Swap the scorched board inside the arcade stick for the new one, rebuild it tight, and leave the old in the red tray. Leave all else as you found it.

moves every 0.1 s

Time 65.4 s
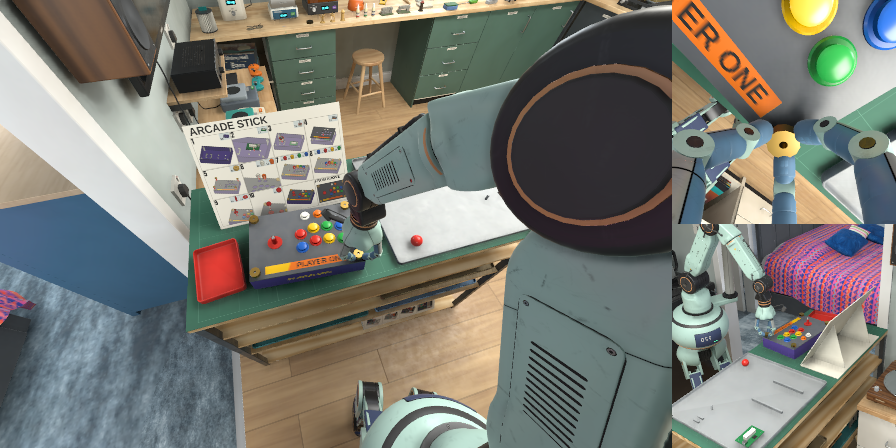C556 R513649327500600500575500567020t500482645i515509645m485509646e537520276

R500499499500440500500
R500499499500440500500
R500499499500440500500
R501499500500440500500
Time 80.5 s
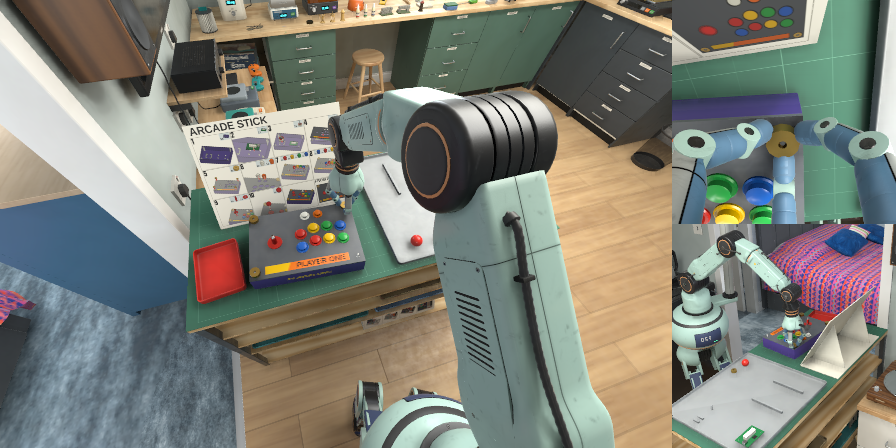C556 R505649368501600500596500473020t500482646i515509645m485509646e530542298

R500499500500440500500t500511495i488492494m514492493
R500499500500440500500t500512494i488492493m514491492
R500499500500440500500
R501500499500440500500
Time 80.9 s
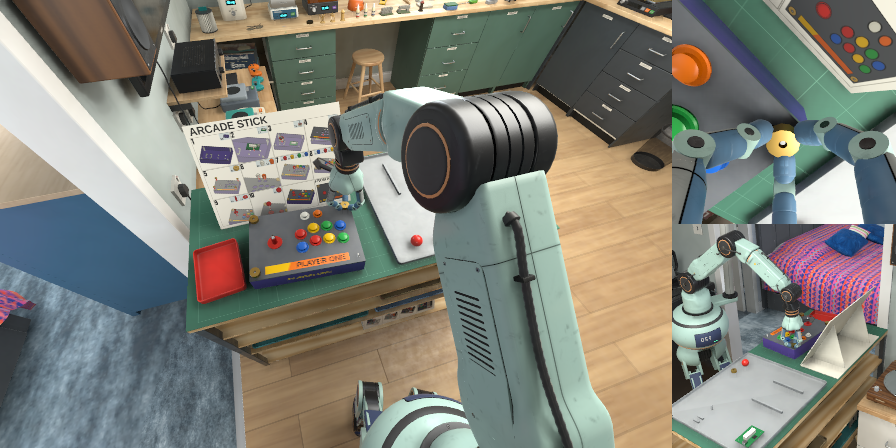C556 R505649368500600500581499558019t500482646i515509645m485509646e530542298

R501499499500440500500
R501499499500440500500
R501499499500440500500
R501499499500440500500
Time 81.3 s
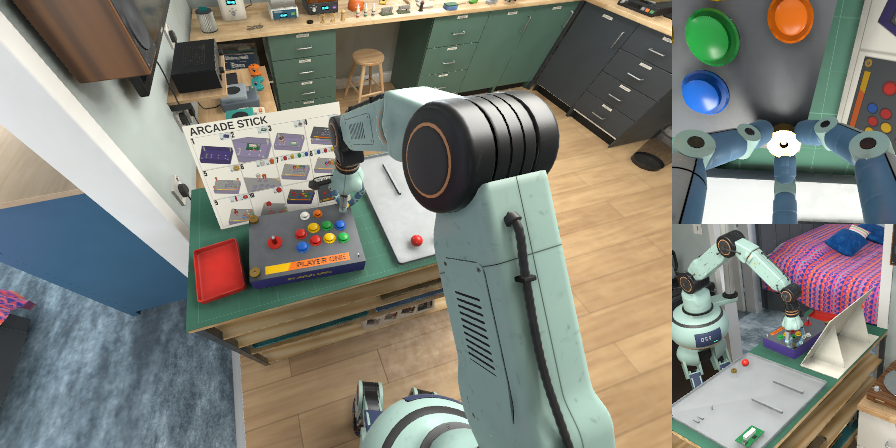C556 R505649368500600500505500600019t500482646i515509645m486509646e531541298

R501499499500440500500
R501499499500441499500
R501499499500440499500
R501499500500441500500t500511495i487490492m513489492
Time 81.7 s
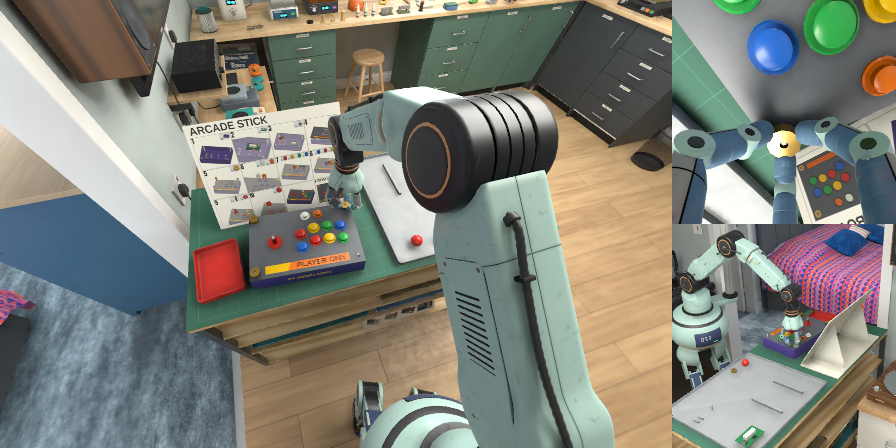C556 R505649368500600500425500566019t500482645i515510645m486510646e531542298

R501499500500440500500
R501499499500440500500
R502499500500440500500
R502499500500440500500
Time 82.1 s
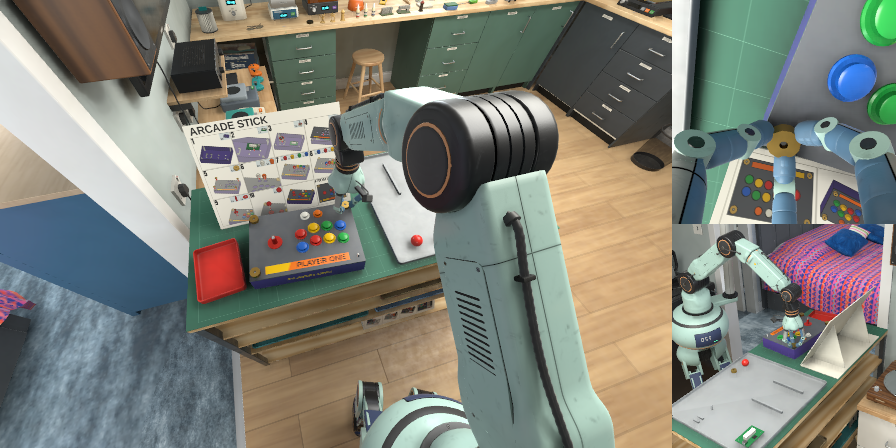C556 R505649368500600500401500483019t500482645i515510645m485509646e531542298

R501499500500441499500
R501499500500440499500t500508496i491492495m510492494
R501499500500440500500t500503499i497497499m504497499
R502499500500448501500t500499500i501501500m499501500
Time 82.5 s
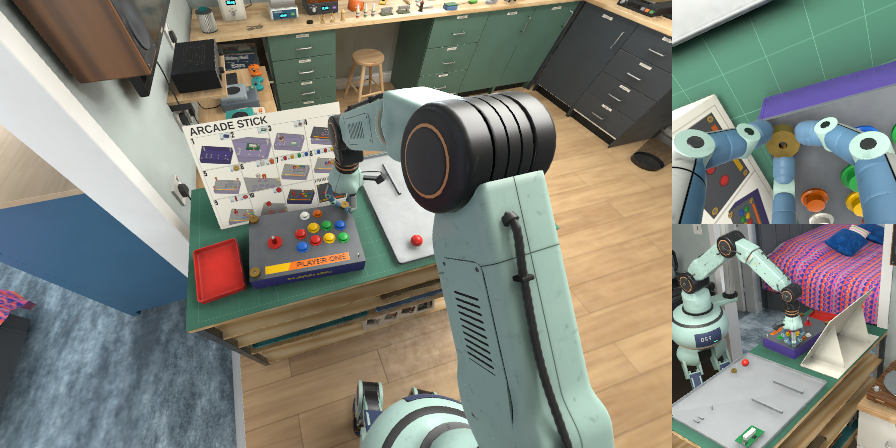C556 R505649368500600499451500413021t500481646i515510646m484509646e530542298

R501500500501490500500t500497500i503502500m498502500
R501500500500535500500t500496500i504502500m497502500
R500500500500556500500m498501499
R500500501500560500500
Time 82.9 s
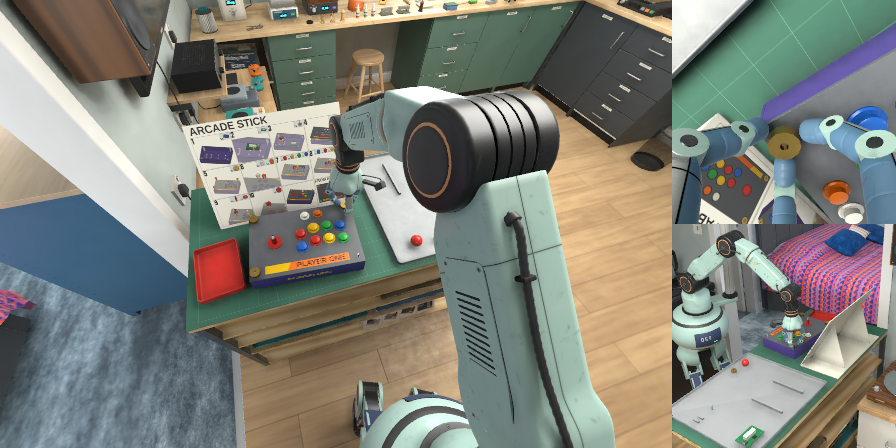C556 R505649368500600500416500446029t500478646i518512646m481512646e531542298

R500500500500559500500t500499500i501500500m498501500
R500500500500560500500t500498500i502500500
R500500500500560500500i502500501m498501501
R500500500499560500500i502501501
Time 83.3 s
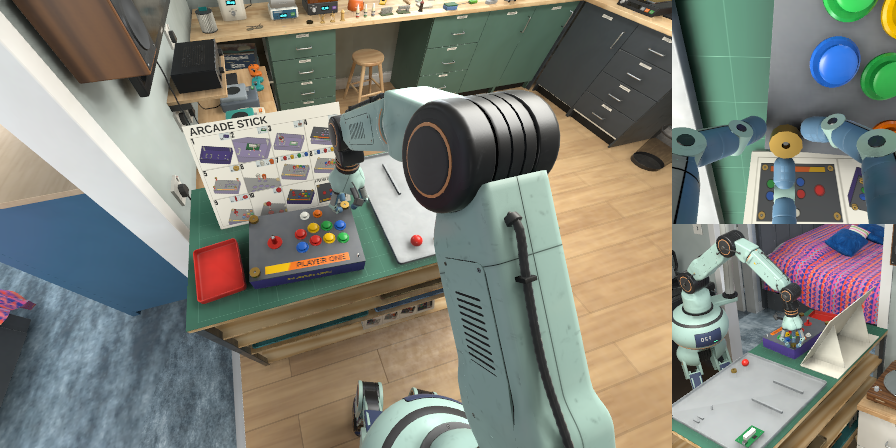C556 R505649368500600500405500532032t500476646i520512646m479513647e531541298

R500500500499559500500t500499501m499500500
R500500500500559500500i501500500
R500500500500559500500
R500500500500560500500i501500500
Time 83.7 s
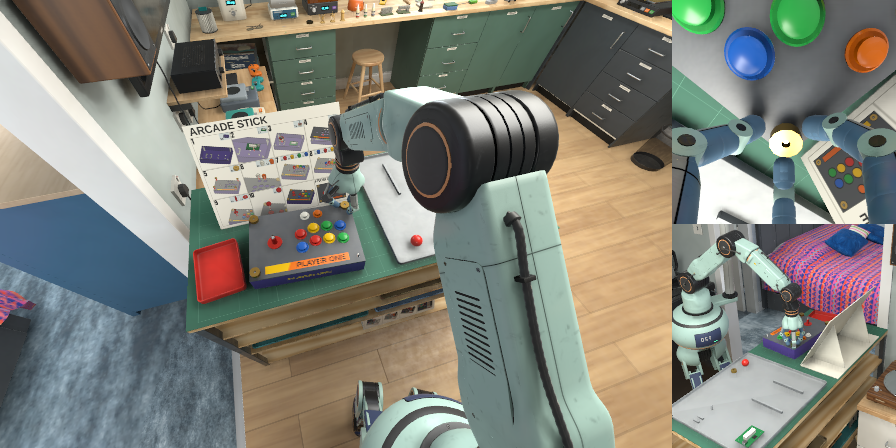C556 R505649368500600500466500594034t500475647i521512646m479512646e531542298

R500500500500560500500
R500500500500559500500
R500500500500560500500
R500500500500559500500
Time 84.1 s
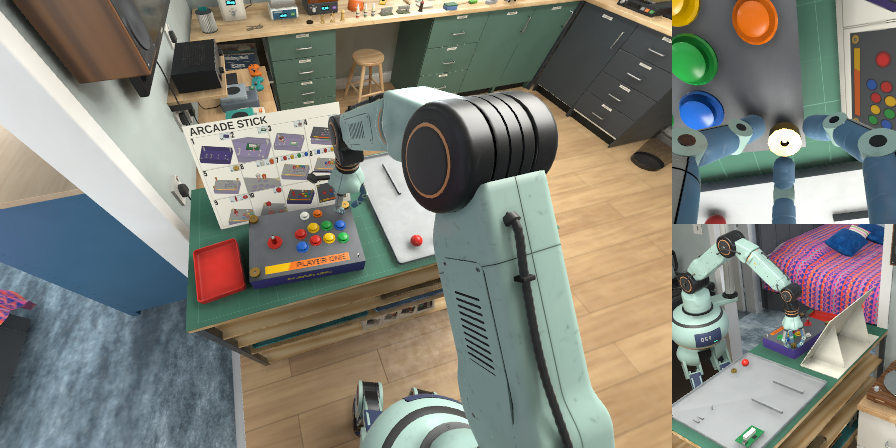C556 R505649368501600500552500586034t500475647i522513646m478512646e530542298

R500500500500560500500
R500500500500560500500
R500500500500560500500
R500500500500560500500
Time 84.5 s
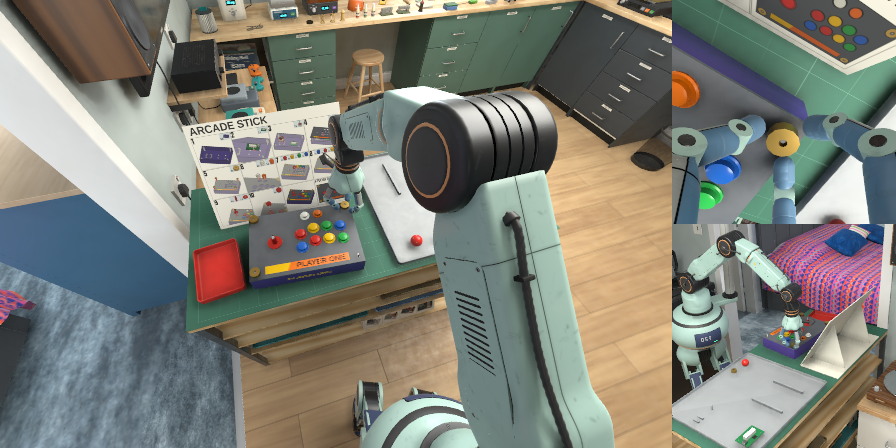C556 R505649368500600500599500513034t500475647i522513646m478512646e530542298

R500500500500560500500
R500500500500560500500t500506500i496498500m504498500
R500500500500560500500
R500500500500556500500t500506500i496498500m504498500
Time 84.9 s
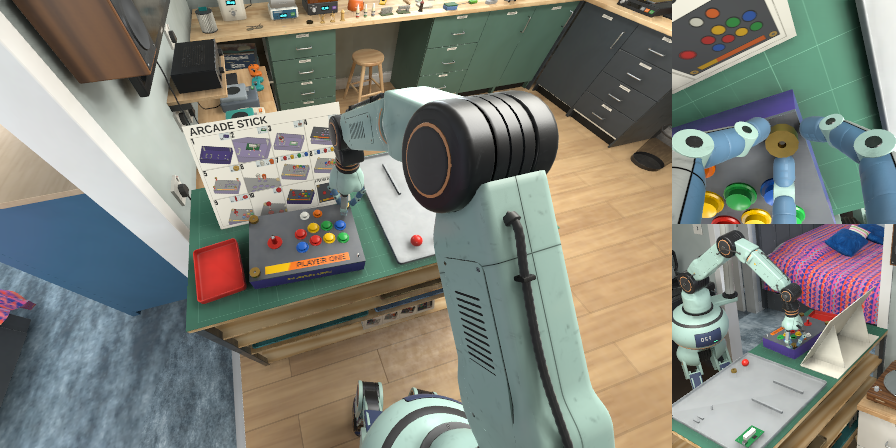C556 R505649368500600500572500431027t500479647i519511647m481511647e531542298

R500500500500535500500t500501500i496497500m504497500
R500500500500512500500t500503499i499499500m501499500
R500500500500502499500t500507497i494496497m506496497
Rt500511495i490494494m510494494
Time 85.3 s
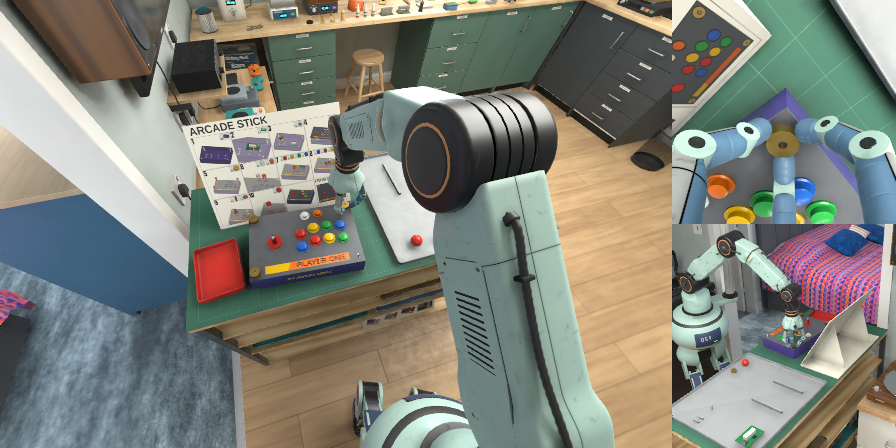C556 R505649368501600500557500417021t500481647i516509646m484510646e530542298

Rt500508496i493496496m508495495
R501499500500496500500t500509496i492495496m509494495
R501499499500475500500i492496496
R500499499500453500500
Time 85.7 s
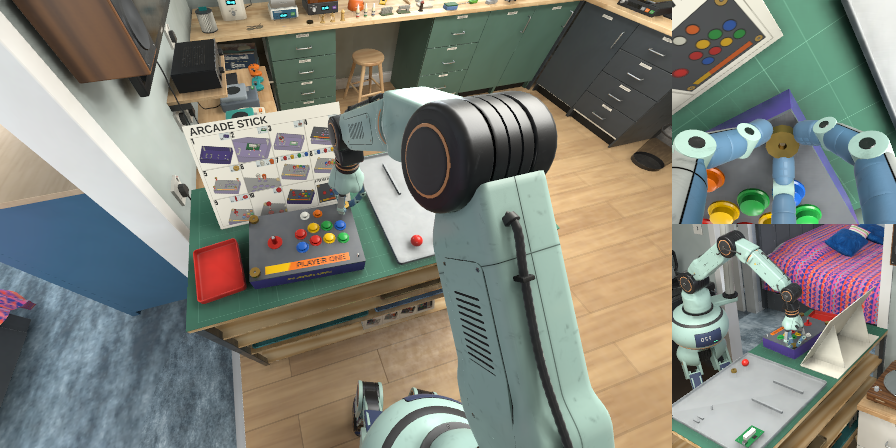C556 R505649368501600500575499434020t500481646i515508645m484509646e530542298

R500499499500442500500t500510495i491495495m511494494
R501499499500439500500t500512494i489494494m513493493
R501499499500439500500t500513494i488493493m514492492
R501499499500439500500m514492493
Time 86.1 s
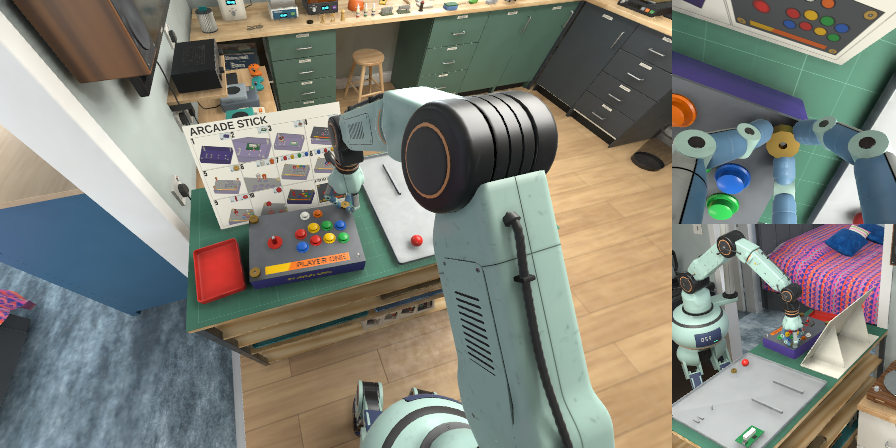C556 R505649368501600500598499517020t500482646i515508645m485509645e531542298

R501499499500439500500m513492493
R501499499500440500500
R501499499500439500500
R501499499500440500500
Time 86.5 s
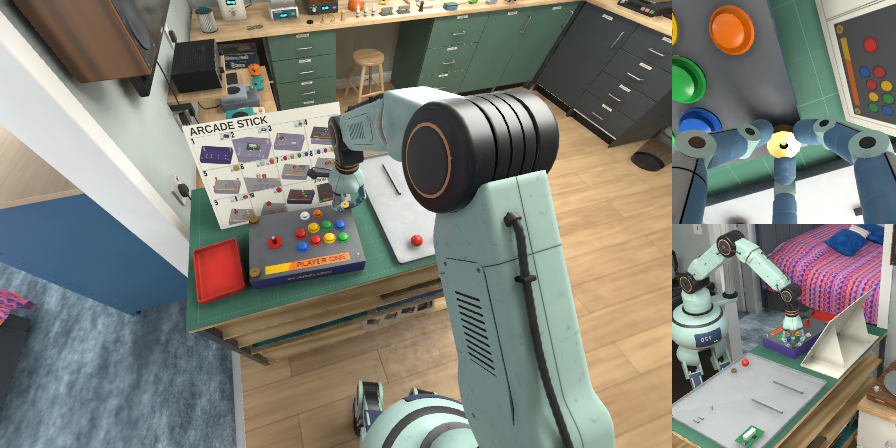C556 R505649368500600501548499588019t500482646i516508645m485510645e531541298

R502499499500440500500
R502499500500439499500
R501499500500439499500i486494493m512491493
R501499500500440500500
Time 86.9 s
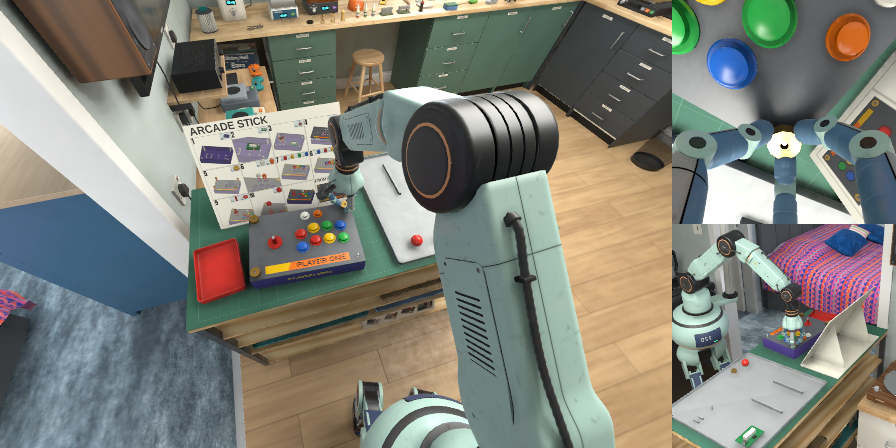C556 R505649368500600500461500592019t500482646i515509645m485510645e531541298

R502499500500440500500
R501499500500440500500
R501499500500439500500
R501499501500440500500
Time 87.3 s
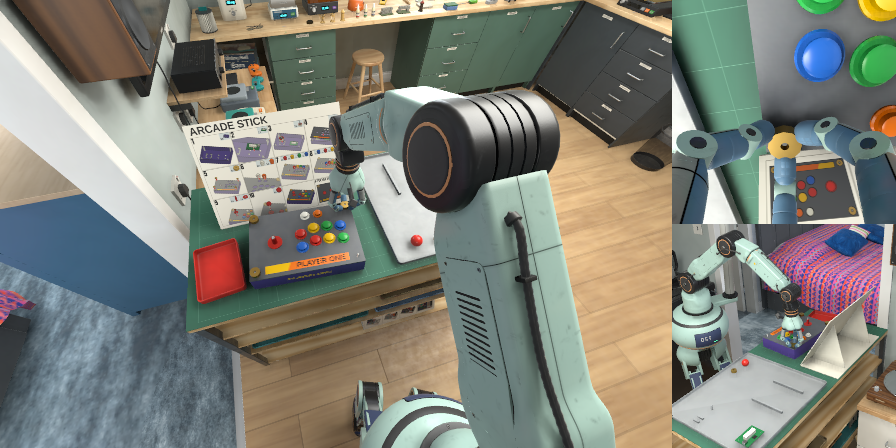C556 R505649368500600500404500527019t500483646i515509645m485510646e531541298

R501499501500441499500
R501499500501439500500
R500499500500439500500
R500499500500441500500t500508497i490494495m510492495
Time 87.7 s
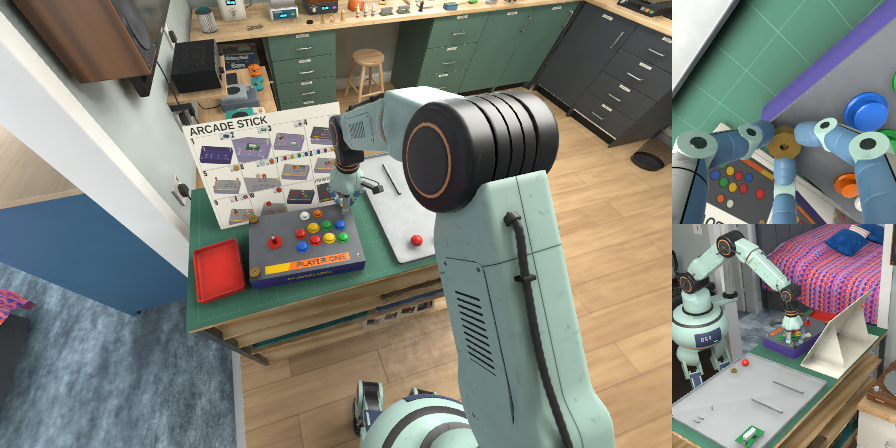C556 R505649368500600500419500442019t500483646i514510645m484510646e531542298

R500499500500440500500t500503499i497498498m504497498
R500499500501448500500t500499500i501501500m500501500
R500499500500490500500t500497499i503502500m498502499
R500500500500534500500t500496499i505502500m497503499
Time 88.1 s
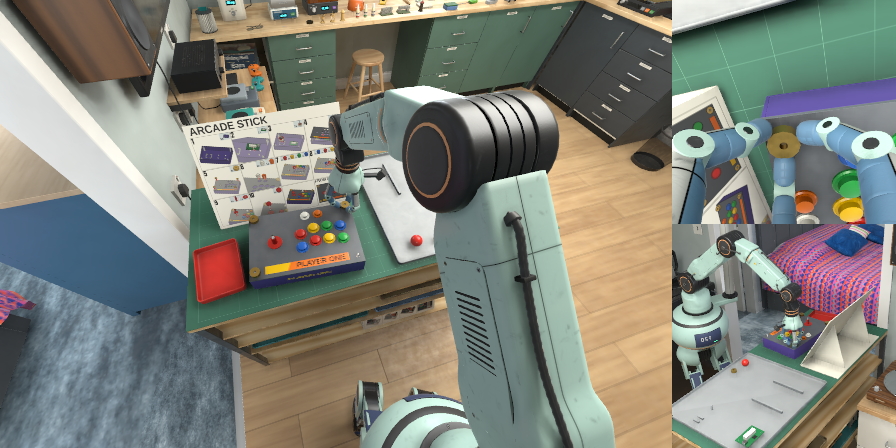C556 R505648368500600500447500415025t500480646i516511645m482511646e531542298

R500500500500556500500
R500500500500560500500t500497500i502501500m498501500
R500500500500560500500t500497501i502501501m499500501
R500500500500559500500m499500501
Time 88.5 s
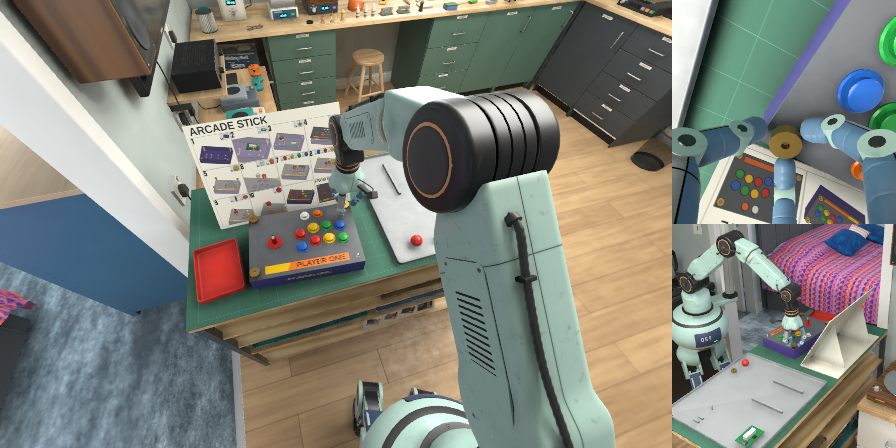C556 R505649368500600500401500487032t500476646i520512646m480513646e531541298

R500500500500559500500i502500501m499500501
R500500500499560500500
R500500500499560500500t500499500m499500500
R500500500500560500500m499500500
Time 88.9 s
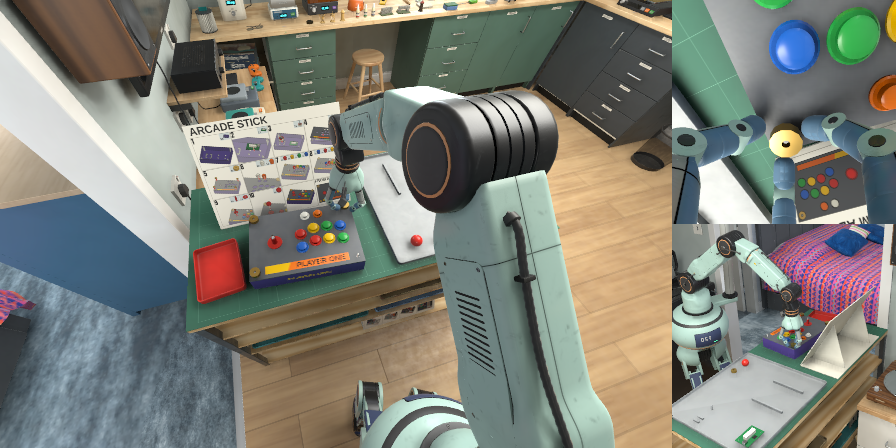C556 R505649368501600500428500569033t500475647i521512646m479513646e531542298

R500500500500560500500i501501500
R500500500500560500500
R500500500500560500500
R500500500500560500500
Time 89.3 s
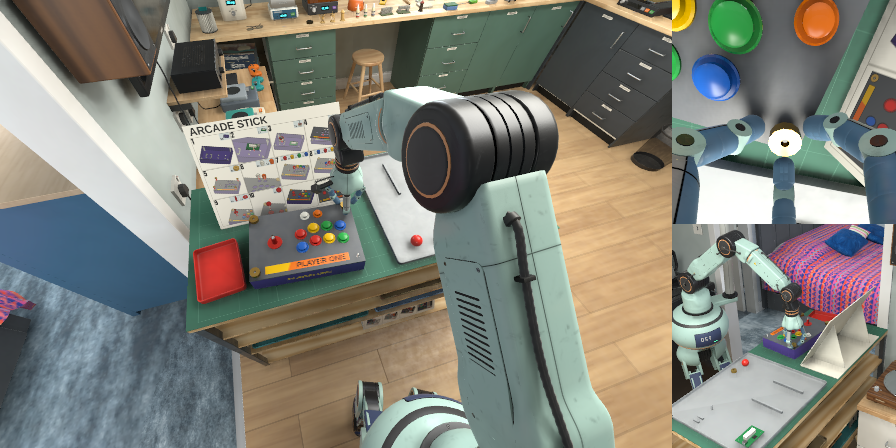C556 R505649368501600500509500600035t500475647i522513646m478513646e530542298

R500500500500559500500
R500500500500560500500
R500500500500560500500
R500500500500560500500
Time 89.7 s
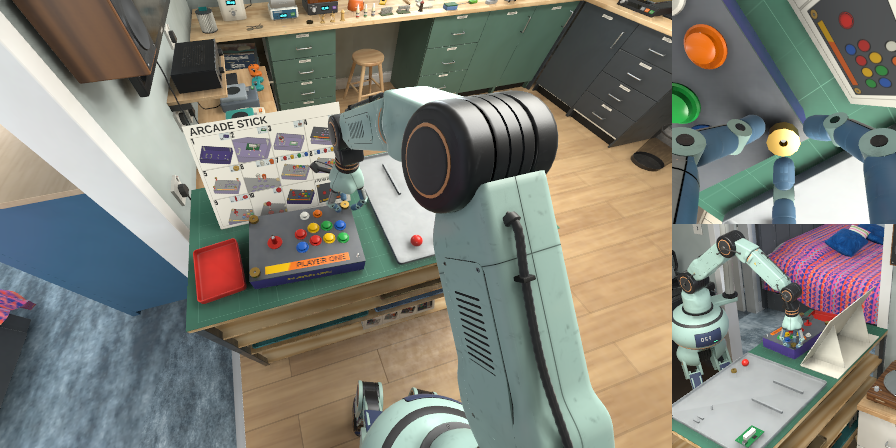C556 R505649368501600500583500555035t500475647i522513646m478513646e530542298

R500500500500560500500
R500500500500560500500
R500500500500560500500
R500500500500559500500t500505500i496498500m504498500
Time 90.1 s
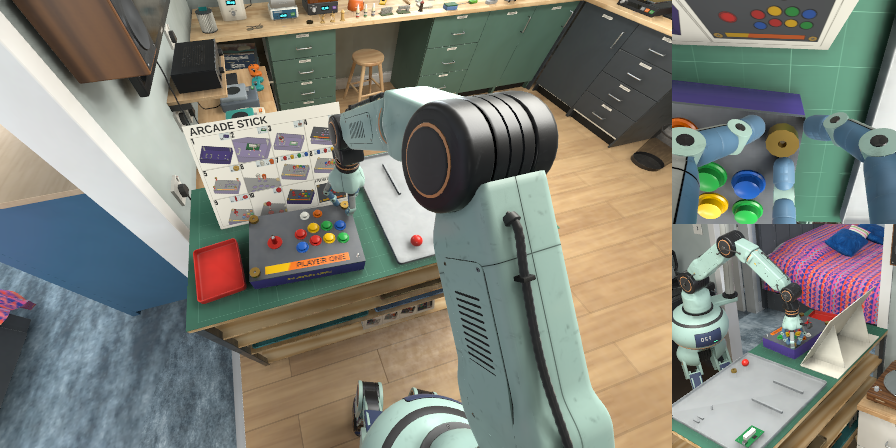C556 R505649368500600500595500469035t500475647i522513646m478513646e531542298

R500500500500559500500
R500500500500556500500t500505500i496498500
R500500500500535500500t500505500i496497500m504498500
R500500500500513500500m504498500
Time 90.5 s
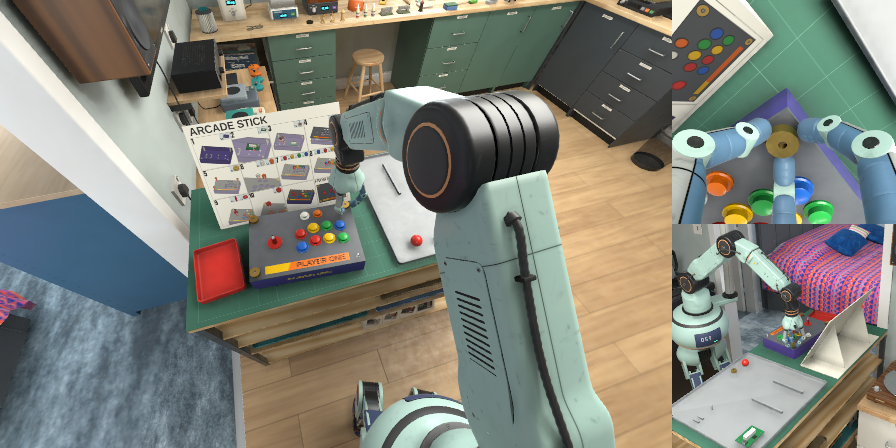C556 R505649368500600500557500418024t500480647i517510646m482511647e531542298

Rt500502499i499499499m501499499
Rt500505497i496497497m505496497
R501500500500496499500t500507496i492496496m508494495
R500500500500475499500t500508496i492495496m509494495
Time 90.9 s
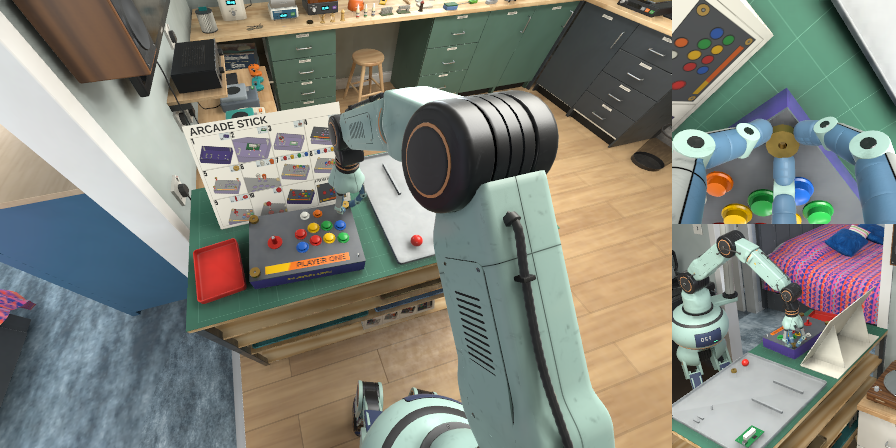C556 R505649368501600500563499422021t500481646i514509645m483510646e531542298

R500500500500452500500t500509496i492495496m510494495
R501499499500442500500m511494495
R501499499500440500500t500510496i491493495m512494494
R500500499500440500500t500512495i490492494m513493493
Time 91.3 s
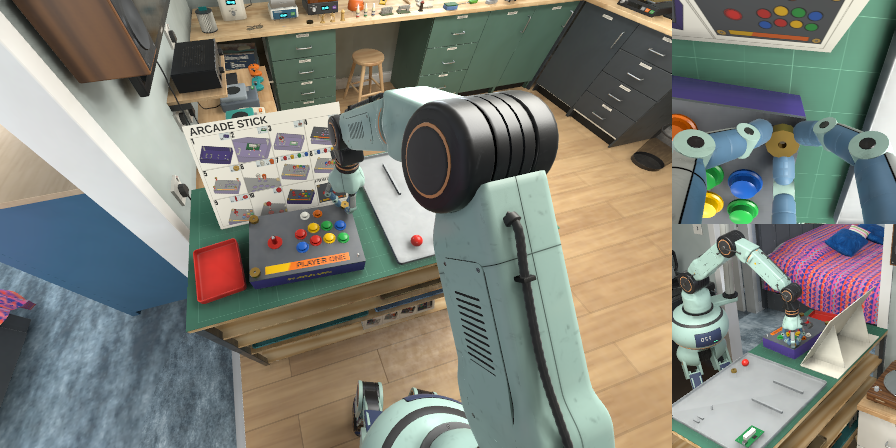C556 R505649368501600500600499496020t500481646i514509645m484509645e531542298

R500499499500440500500i489492493m513493493
R501499499500440500500t500512494
R501500499500440500500
R501499499500440500500
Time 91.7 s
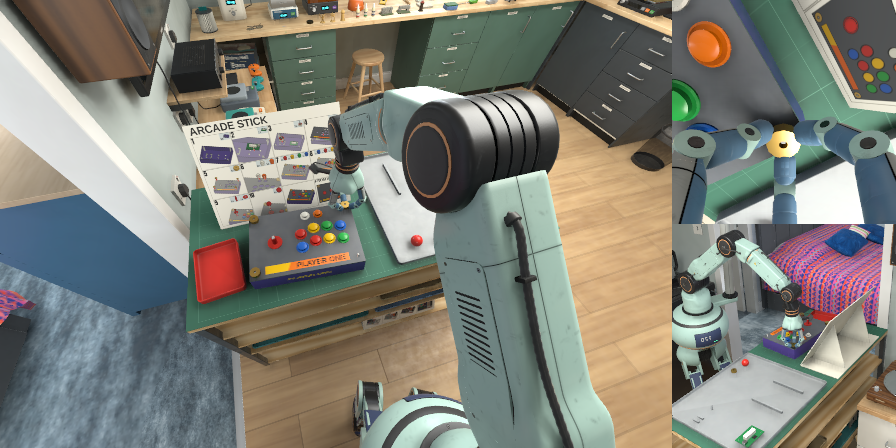C556 R505649368500600501566499576020t500482646i515509645m485510645e531541298

R501499499500440500500
R501499500500441500500
R501499500500441500500
R501499499500440500500
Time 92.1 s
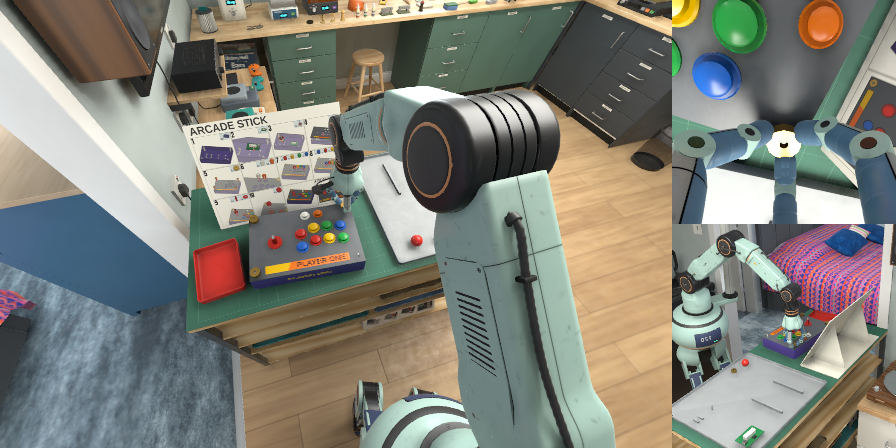C556 R505649368500600501482499598020t500482646i515509645m485510645e531541298

R501499499500440499500t500511495i488491493m512491493
R501499500500440499500
R501499500500440500500
R502499500500440500500
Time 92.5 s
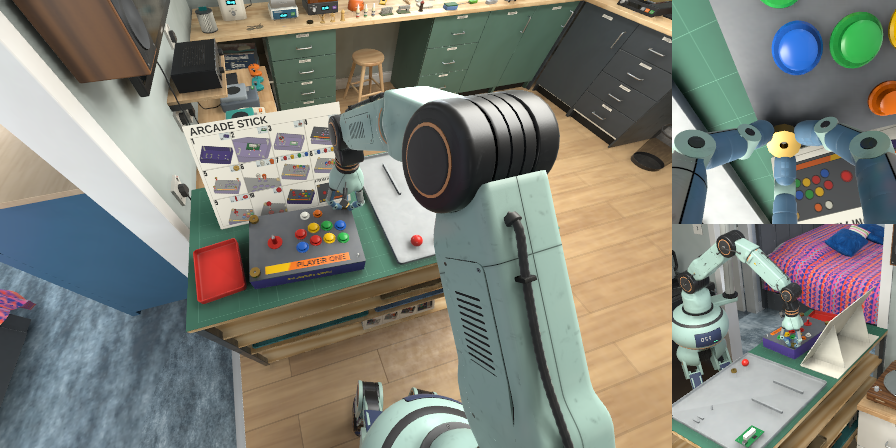C556 R505649368500600500412500547020t500483645i515509645m485510645e531541298

R502499500500441500500
R501499500500440500500
R501499500500439500500
R501499500500441500500
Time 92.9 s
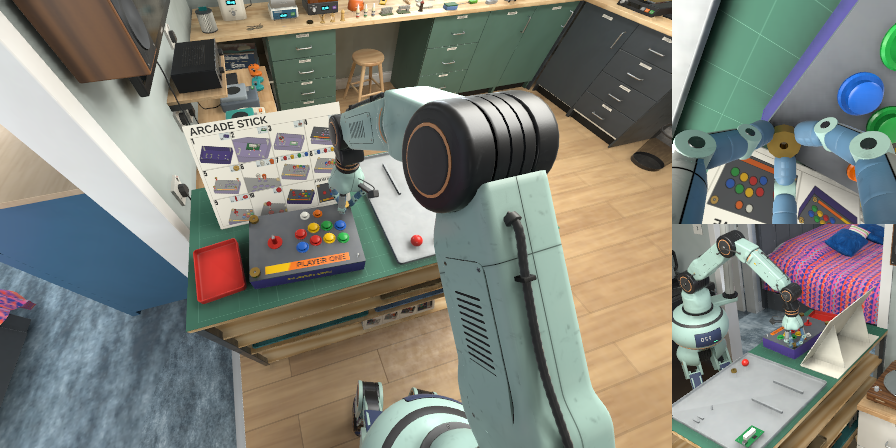C556 R505649368500600500408500461020t500483645i515509645m484510645e531542298

R501499500501440500500t500508496i491493495m509492495
R501499500501440500500t500503499i497497499m503497499
R501499500500449500500t500499500i501500500m500501500
R501500500500490500500t500497500i504501500m498502500
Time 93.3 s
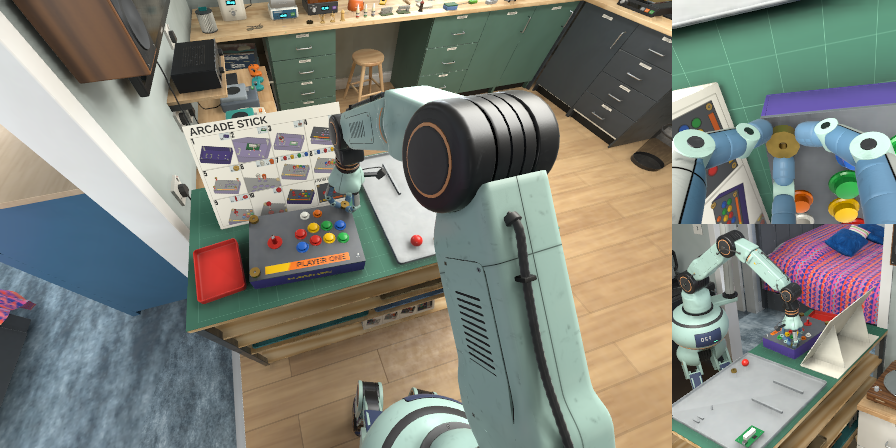C556 R505648368500600500460500408023t500481646i515510645m482510646e531542298

R500500500500534500500t500496500i504502500m498503500
R500500500500555500500t500497500m498501499
R500500500500560500500i501501500
R500500500500560500500t500498500i502500501m499500500
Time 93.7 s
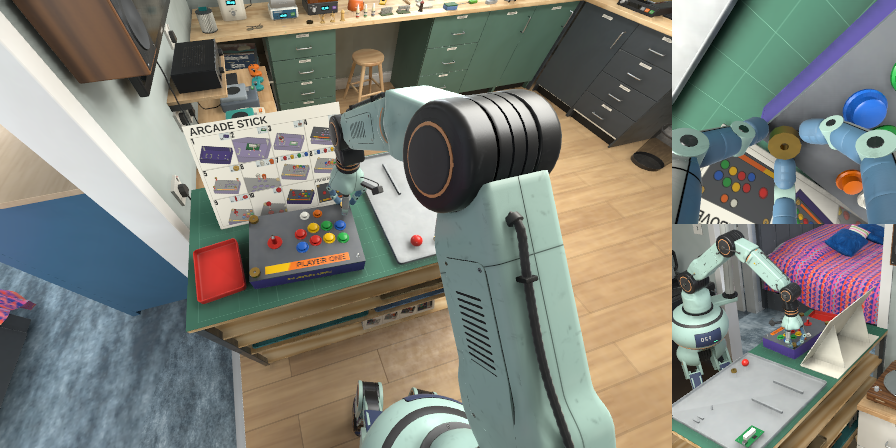C556 R505648368500600500406500465029t500478646i518512645m480512645e531541298

R500500500500560500500t500498500i503501501m498500501
R500500500499560500500i503501501
R500500500499561500500t500498501
R500500501500560500500
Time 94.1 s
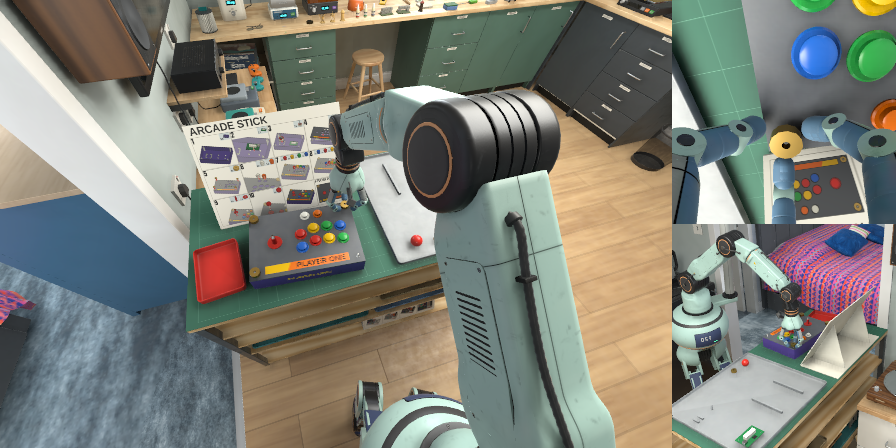C556 R505648368500600500414500551033t500475646i521512646m479512646e531541298

R500500500500560500500m499501500
R500500500500560500500i501500500
R500500500500560500500
R500500500500560500500
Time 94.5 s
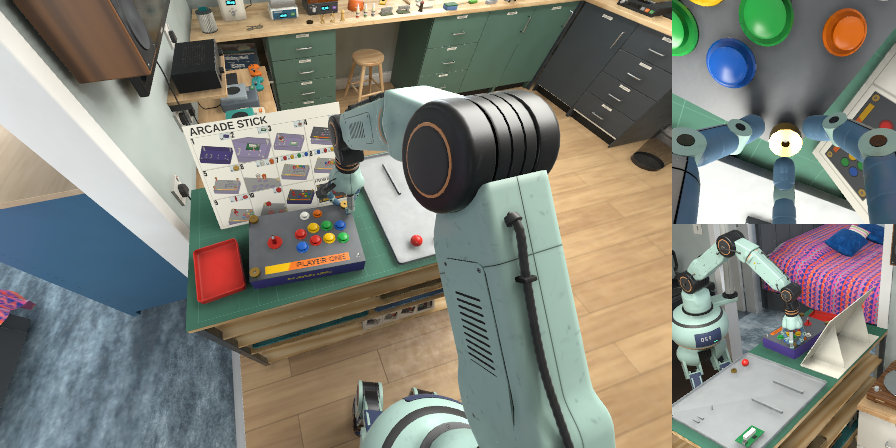C556 R505648368501600500487500599035t500474647i522512646m478513646e531541298

R500500500500560500500
R500500500500559500500
R500500500500560500500
R500500500500560500500
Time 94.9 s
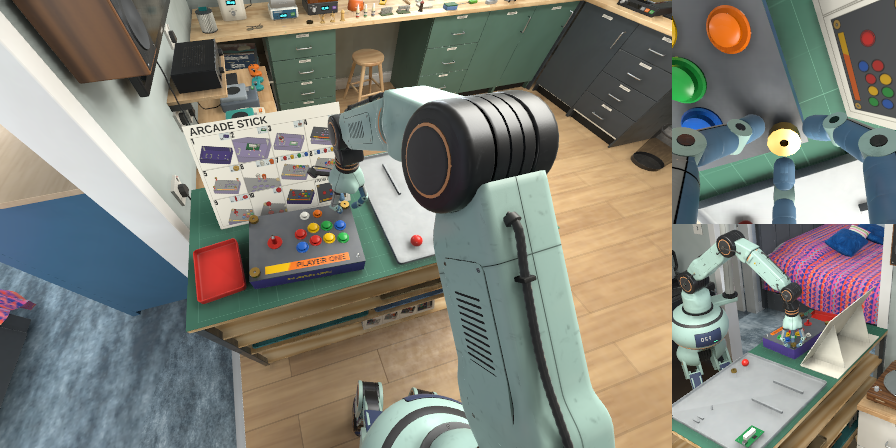C556 R505648368501600500569499572035t500474647i522512646m478513646e530541298

R500500500500560500500
R500500500500560500500
R500500500500560500500
R500500500500560500500
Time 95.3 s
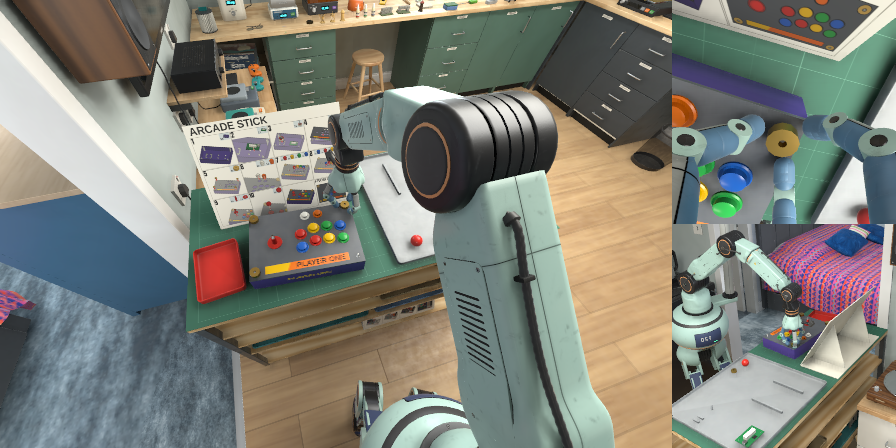C556 R505648368501600500600499491035t500474647i522512646m478513646e530542298

R500500500500560500500t500506500i497498501m504498501
R500500500500560500500
R500500500500556500500t500506500i496498500m504497500
R500500500500534500500t500502500i495497500m505497500
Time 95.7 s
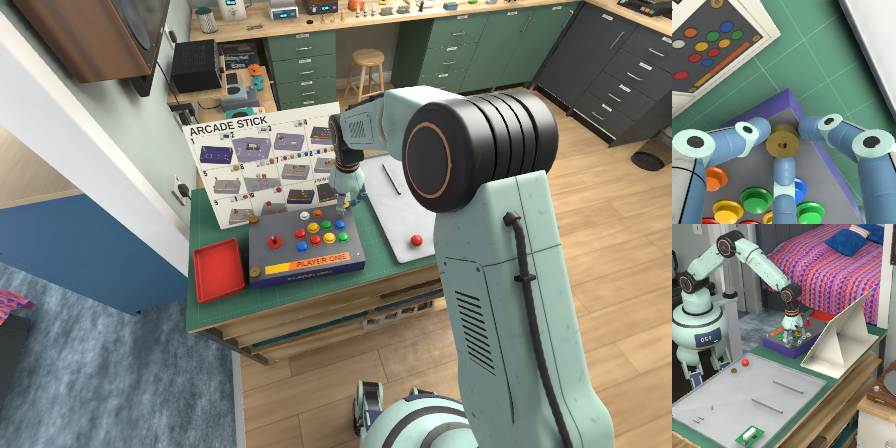C556 R505648368500600500561500421026t500480647i519511647m482511647e531542298

R500500499500513500500t500503498i496498498m504497498
Rt500507497i492496496m508495496
R500500500t500511495i488494493m512493493
R500499500500495500500t500512494i488493493m512493493
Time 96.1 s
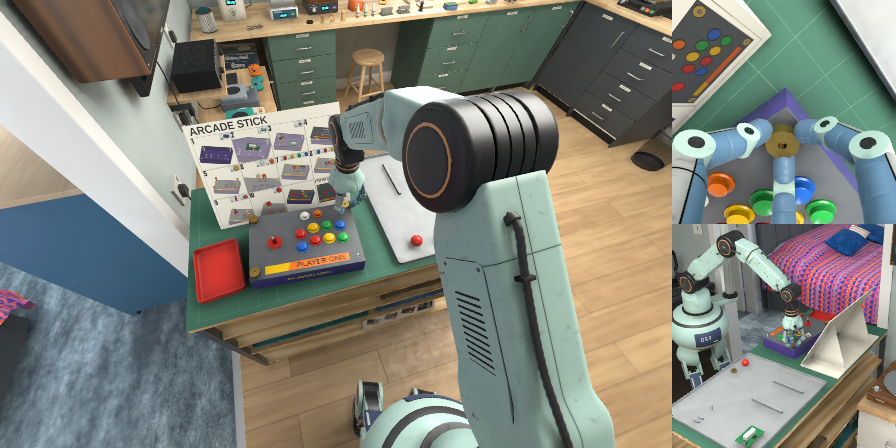C556 R505649368500600500558500418020t500481646i515509645m485509646e531542298

R500499500500475500500t500511495
R500499500500453500500m512493493
R501499500501442500500t500512494i488492493m514492492
R501499499501441500500
